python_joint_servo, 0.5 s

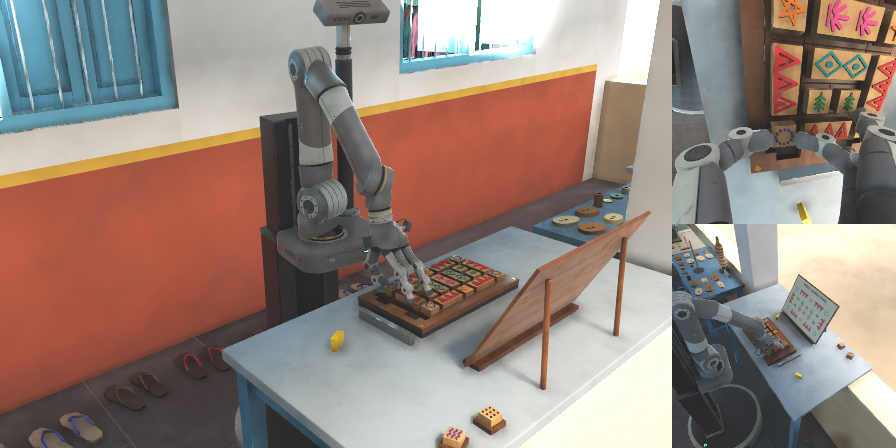R joints -22 -8 -24 142 -10 38 -21, 421 -4 924, 22 4 -97, 96 16 22, 24, tips 0 -25 158, 30 98 176, 0 22 160, -30 95 176. Torso joints 667. Base. Camera 1573 -843 1652, -80 47 -36, 51 86 -2
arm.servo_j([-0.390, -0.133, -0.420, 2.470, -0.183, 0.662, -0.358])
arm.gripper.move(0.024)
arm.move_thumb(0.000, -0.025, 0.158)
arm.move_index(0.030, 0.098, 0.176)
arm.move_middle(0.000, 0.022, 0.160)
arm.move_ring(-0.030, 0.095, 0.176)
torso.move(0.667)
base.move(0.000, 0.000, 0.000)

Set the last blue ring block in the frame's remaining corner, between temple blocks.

arm.servo_j([-0.390, -0.135, -0.420, 2.486, -0.175, 0.632, -0.351])
arm.gripper.move(0.021)
arm.move_thumb(0.000, -0.025, 0.157)
arm.move_index(0.030, 0.097, 0.176)
